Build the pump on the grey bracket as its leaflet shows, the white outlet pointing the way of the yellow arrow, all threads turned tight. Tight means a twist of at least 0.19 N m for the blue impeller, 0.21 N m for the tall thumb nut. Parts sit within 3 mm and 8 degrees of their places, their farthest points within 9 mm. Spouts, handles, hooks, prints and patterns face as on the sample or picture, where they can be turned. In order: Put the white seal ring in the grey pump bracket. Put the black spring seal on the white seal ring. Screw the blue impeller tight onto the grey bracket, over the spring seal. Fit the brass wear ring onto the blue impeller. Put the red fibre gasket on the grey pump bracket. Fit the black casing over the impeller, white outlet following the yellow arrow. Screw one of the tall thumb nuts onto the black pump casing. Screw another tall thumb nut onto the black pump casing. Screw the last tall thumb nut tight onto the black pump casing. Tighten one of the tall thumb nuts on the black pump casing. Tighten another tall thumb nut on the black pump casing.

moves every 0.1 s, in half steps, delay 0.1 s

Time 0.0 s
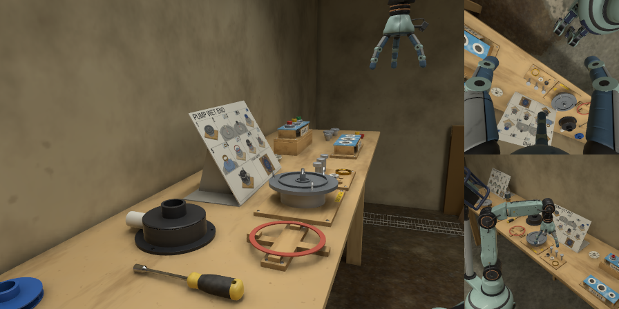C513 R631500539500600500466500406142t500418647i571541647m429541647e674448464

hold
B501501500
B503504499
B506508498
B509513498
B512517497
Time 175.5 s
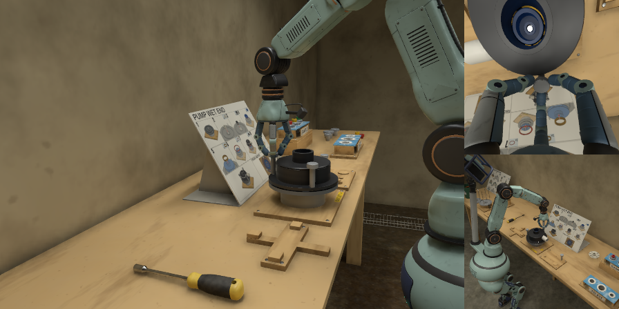C513 R525558490500600500413500451027t500478645i519510645m481510646e579455435

R500500500500390500500
R500500500501430498500
hold
R500500500500496500500
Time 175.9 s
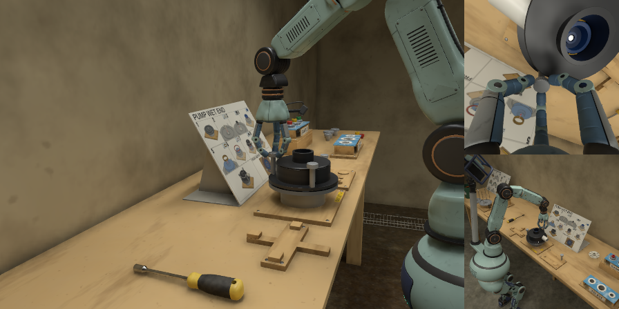C513 R525558490500600500468500405027t500478645i519510645m481510646e579455435

hold
hold
R500500500500504500500t500502501i502502501m503499501
R500500500500506500500
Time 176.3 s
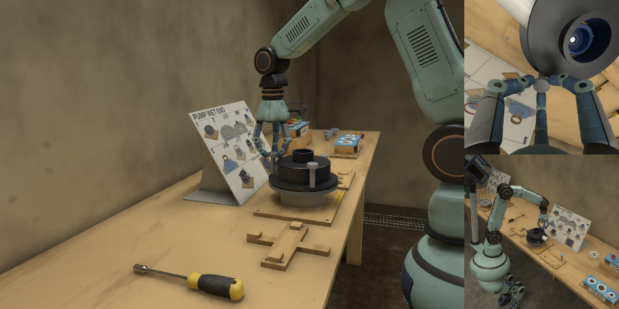C513 R525558490500600500470500405027t500478645i519510645m481510646e579455436

R500500500500508500500t500503501m503499501
R500500500500514500500t500501499i497498499m503499498
R501500498500550500500t500504497i492495497m507496496
R501502498500588500500i493496497m506496496
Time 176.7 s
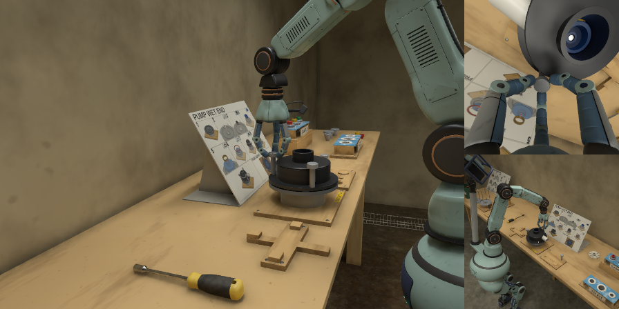C513 R524557490500600500463500407026t500480647i520512646m483510647e579455435

R500500500500606500500t500505498m506495497
R502500501500610500500t500506498i494497498m507494496
R502500501500612500500t500507497i492496497m508493495
R500500500500612500500t500508497i490495496m510491494
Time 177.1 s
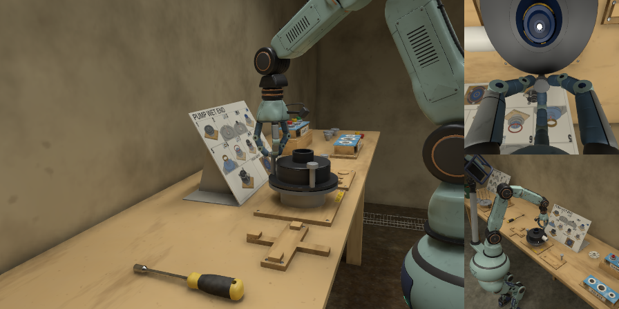C513 R525558490500600500411500455023t500480645i517510645m484510646e579455435

R501500498499612502500t500509496i489494494m511490493
R501498498499610502500t500510496i487494494m513490493
R500498500498610499500i488494494
R500498500498610499500m513490492
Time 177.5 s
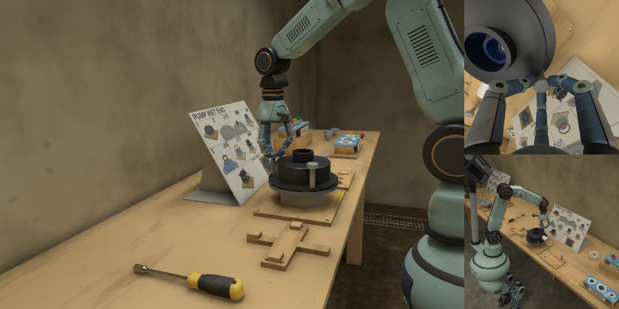C513 R525558490500600500407499536022t500481645i516510645m484509645e579455435

R500498500500610500500
R501500498500614500500
R501500498500612500500
R500498500500612500500
